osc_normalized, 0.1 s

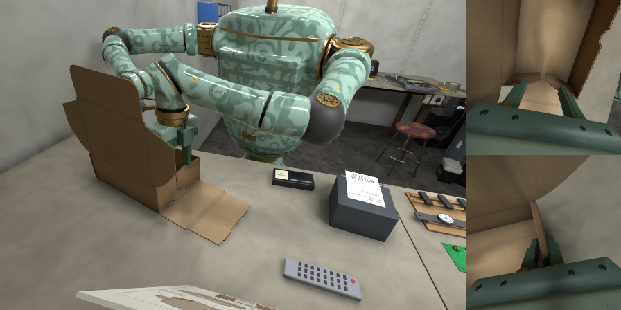R 539 -211 37, 44 -3 -90, 4 -100 6, 19. L 508 2 86, 0 -1 -100, -100 -4 0, 62. Base. Camera 818 359 414, -72 -46 -53, -57 82 6

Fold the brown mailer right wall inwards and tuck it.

[0.000, 0.000, 0.000, 0.000, 0.000, 0.000, 0.66, 0.000, 0.000, 0.000, 0.000, 0.000, 0.000, -0.13, 0.000, 0.000, 0.000]
